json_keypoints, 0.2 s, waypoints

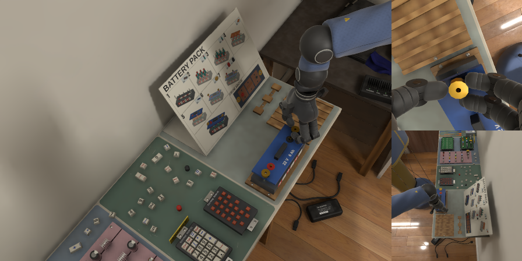R 621 -387 93, 1 4 -100, -97 23 0, 20, tips 0 -23 159, 15 19 160, -15 19 159. Base. Camera 263 183 1092, 47 -28 -83, -62 -78 -9
{"arm": {"points": [619.8, -391.7, 213.4, 640.5, -392.0, 93.5, 601.6, -382.8, 93.5], "thumb": [0.0, -23.2, 158.6], "index": [15.2, 19.5, 160.1], "middle": [-15.2, 19.2, 159.3]}, "base": [0.0, 0.0, 0.000]}

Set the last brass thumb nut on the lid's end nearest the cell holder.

{"arm": {"points": [619.3, -391.5, 213.9, 641.6, -392.2, 94.0, 599.7, -382.3, 93.9], "thumb": [0.0, -23.6, 158.6], "index": [15.2, 21.8, 160.1], "middle": [-15.2, 21.5, 159.2]}, "base": [0.0, 0.1, 0.000]}
